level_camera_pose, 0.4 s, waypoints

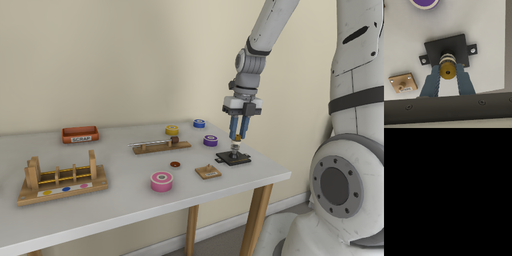R 168 238 636, 0 100 0, 94 0 34, 26. Base. Camera 324, 3 34 94, 100 -9 0
R542560409500600500594500534026 B500500500

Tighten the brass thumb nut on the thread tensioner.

R542560409500600500592500538041
